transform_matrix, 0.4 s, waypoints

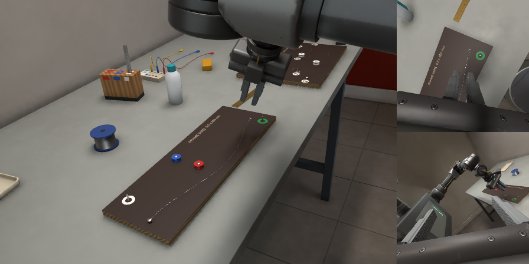R 345 -265 1177, 12 99 -7, 91 -14 -40, 110. L 579 107 920, 35 -11 -93, -88 -37 -29, 15. Base. Camera 165 664 1253, 62 -59 -51, -72 -68 -9
right matrix: 0.405 0.907 0.117 0.345 0.016 -0.135 0.991 -0.265 0.914 -0.400 -0.070 1.177; gripper: 0.110
left matrix: 0.306 -0.885 0.351 0.579 -0.924 -0.365 -0.114 0.107 0.229 -0.289 -0.929 0.920; gripper: 0.015
base: 0.000 0.000 0.000

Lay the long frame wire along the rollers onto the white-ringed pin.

right matrix: 0.405 0.907 0.117 0.345 0.017 -0.135 0.991 -0.265 0.914 -0.399 -0.070 1.177
left matrix: 0.347 -0.938 0.005 0.602 -0.938 -0.347 0.001 0.087 0.001 -0.005 -1.000 0.866
base: 0.000 0.000 -0.001
